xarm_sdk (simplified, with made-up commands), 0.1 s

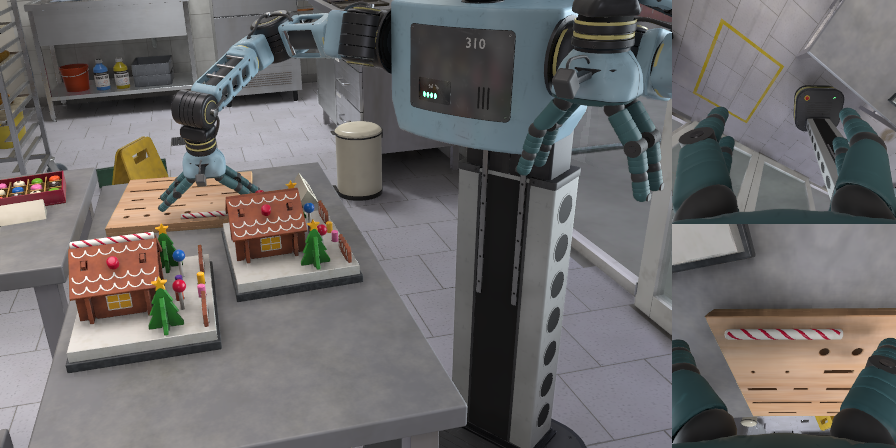R 299 -476 39, -16 -18 -97, 75 -66 0, 112, tips 19 -95 113, 19 95 113, -19 95 113, -19 -95 113. L 358 327 301, 0 0 -100, 0 -100 0, 112, tips 19 66 131, 19 -66 131, -19 -66 131, -19 66 131. Base. Camera 1050 604 563, -66 -63 -41, -68 73 -4
right.set_servo_cartesian([299.0, -476.0, 39.0, -180.0, 13.6, 48.7])
right.set_gripper_position(850)
right.move_thumb(18.7, -94.6, 112.5)
right.move_index(18.6, 94.8, 112.6)
right.move_middle(-18.6, 94.8, 112.7)
right.move_ring(-18.6, -94.7, 112.7)
left.set_servo_cartesian([358.0, 326.8, 300.8, -179.9, 0.0, 0.0])
left.set_gripper_position(850)
left.move_thumb(18.6, 66.1, 131.0)
left.move_index(18.6, -66.1, 131.0)
left.move_middle(-18.6, -66.1, 131.0)
left.move_ring(-18.6, 66.1, 131.0)
base.move(0.0, 0.0, 0.0)

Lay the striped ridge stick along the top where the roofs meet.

right.set_servo_cartesian([299.4, -475.8, 35.3, -180.0, 13.5, 48.7])
right.move_thumb(18.7, -93.9, 112.7)
right.move_index(18.6, 94.9, 112.8)
right.move_middle(-18.6, 94.9, 113.0)
right.move_ring(-18.6, -95.0, 112.2)
left.set_servo_cartesian([358.0, 327.0, 300.7, -180.0, 0.0, 0.0])
base.move(-0.1, -0.1, 0.0)
